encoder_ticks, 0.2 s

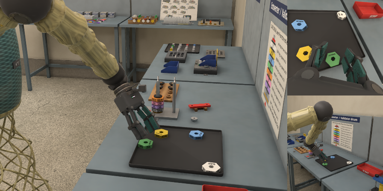R joints 117 34 43 121 55 75 -50, 731 -219 66, 54 -39 -74, -59 -81 0, 55. Torso joints 658. Base. Camera 799 -1257 591, -7 93 -36, 100 7 -1
3384,2435,2533,3430,2678,2905,1484,55,658,0,0,2048

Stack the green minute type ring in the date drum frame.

3379,2435,2530,3423,2676,2903,1486,55,658,0,0,2048
